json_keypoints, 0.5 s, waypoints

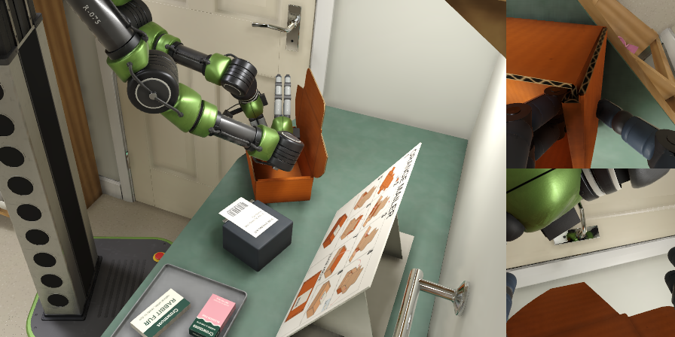R 543 72 173, 3 96 29, 0 -29 96, 126, tips 0 -76 145, 12 74 146, -12 74 147. L 507 75 38, 36 -15 -92, -4 98 -18, 4, tips 0 12 143, 12 -9 144, -12 -9 144. Base. Camera 437 -1145 908, 2 78 -62, 100 -1 2
{"right": {"points": [540.0, -43.2, 137.8, 543.4, 92.9, 102.9, 542.9, 50.3, 242.6], "thumb": [0.0, -75.8, 145.0], "index": [11.5, 74.2, 146.4], "middle": [-11.5, 74.1, 146.9]}, "left": {"points": [464.1, 92.8, 148.2, 506.6, 86.5, 35.6, 507.6, 63.1, 39.8], "thumb": [0.0, 11.6, 142.6], "index": [11.5, -9.3, 144.3], "middle": [-11.5, -9.2, 144.3]}, "base": [0.0, 0.0, 0.000]}

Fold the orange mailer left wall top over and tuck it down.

{"right": {"points": [540.1, -45.2, 126.6, 542.4, 91.1, 92.5, 541.9, 47.6, 232.0], "thumb": [0.0, -76.1, 145.0], "index": [11.5, 75.1, 146.3], "middle": [-11.5, 73.6, 146.9]}, "left": {"points": [464.3, 93.4, 146.6, 506.6, 85.1, 34.2, 507.5, 65.5, 37.8], "thumb": [0.0, -2.9, 136.2], "index": [11.5, 4.4, 138.1], "middle": [-11.5, 7.8, 136.3]}}
